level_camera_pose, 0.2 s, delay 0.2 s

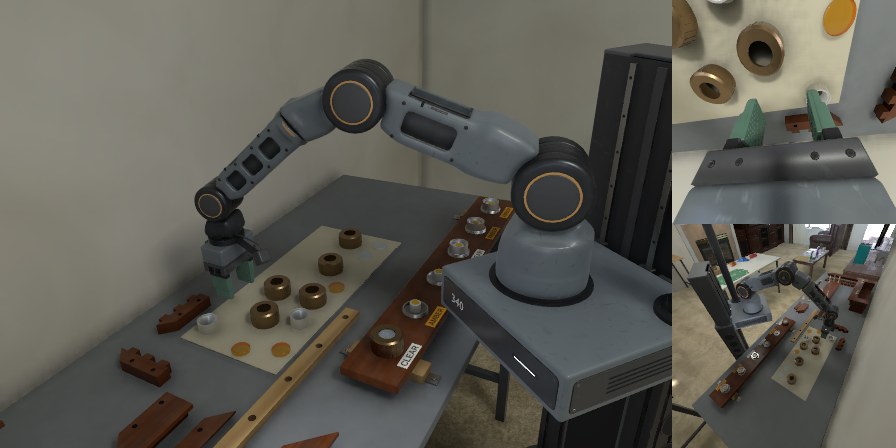R -239 578 915, 1 100 0, -51 1 -86, 53. Base. Camera 1474, -3 45 89, 100 6 0
R440645479501600500449501414053 B500500500

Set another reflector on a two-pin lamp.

R424651473500600500449500414053
